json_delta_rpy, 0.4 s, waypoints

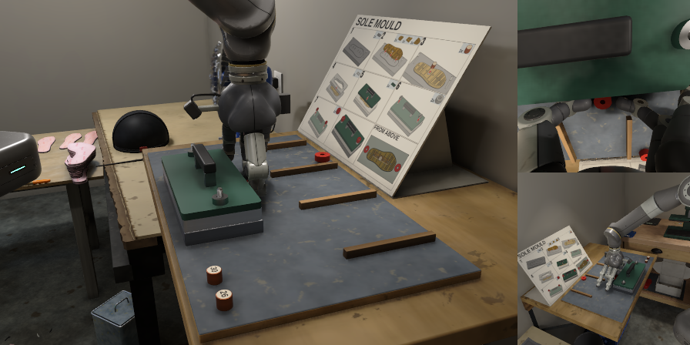R 566 191 22, 0 0 -100, -45 89 0, 38, tips 0 -32 158, 30 125 157, 0 30 161, -30 125 157. Base. Camera 821 -501 332, -31 88 -36, 95 32 -3

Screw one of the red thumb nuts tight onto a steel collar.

{"arm": {"position": {"x": 0.1, "y": -0.7, "z": -2.6}, "rotation": {"roll": 0.0, "pitch": -0.1, "yaw": 0.0}, "thumb": {"thumb_x": 0.0, "thumb_y": -0.4, "thumb_z": 0.1}, "index": {"index_x": 0.0, "index_y": -0.5, "index_z": 0.6}, "middle": {"middle_x": 0.0, "middle_y": 0.1, "middle_z": -0.1}, "ring": {"ring_x": 0.0, "ring_y": -0.6, "ring_z": 0.3}}}
